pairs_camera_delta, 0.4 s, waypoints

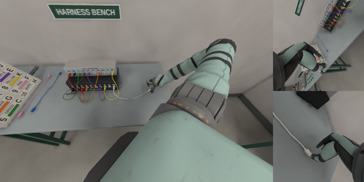R 116 -34 765, 14 50 85, -56 -67 49, 15, tips 13 20 104, 13 59 106, 6 36 62. L -591 158 215, -27 60 75, 8 79 -60, 15, tips 13 -20 104, 13 -59 105, 5 -36 62. Base. Head -49 51. Camera 632, 2 -61 -79

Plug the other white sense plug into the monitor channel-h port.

R: position x=-1 y=+24 z=+26 rotation rx=-0.2 ry=+0.6 rz=+0.7 grip=+1 thumb thumb_x=+0 thumb_y=+0 thumb_z=+0 index index_x=+0 index_y=+0 index_z=-1 middle middle_x=+0 middle_y=+0 middle_z=+0 | L: position x=+0 y=+0 z=+0 grip=+1 thumb thumb_x=+0 thumb_y=+1 thumb_z=+1 index index_x=+0 index_y=+0 index_z=+0 middle middle_x=+0 middle_y=-1 middle_z=+0 | base forward=+0 left=+0 turn_left=+0.0
